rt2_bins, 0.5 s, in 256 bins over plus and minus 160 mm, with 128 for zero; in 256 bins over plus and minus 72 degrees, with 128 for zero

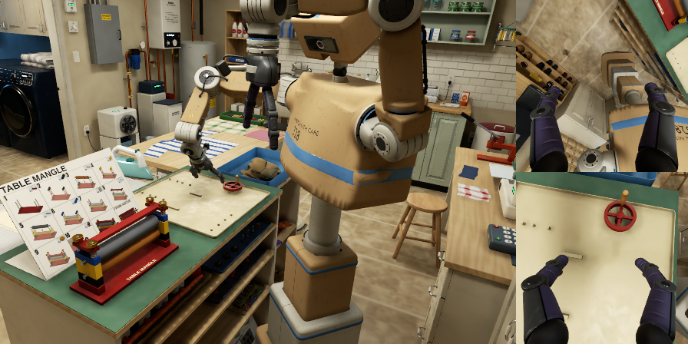R 264 -488 113, -39 -45 -80, -76 66 0, 104, tips 0 -60 146, 0 60 147. L 339 230 521, 0 0 -100, 0 -100 0, 126, tips 0 75 146, 0 -74 147. Base. Camera 608 895 725, -35 -86 -38, -93 36 4

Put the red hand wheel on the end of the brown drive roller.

0 126 125 127 128 128 128 46 128 128 128 128 128 128 125 124 130 128 128 128 0 128 128 128 128 128 128 93 102 113
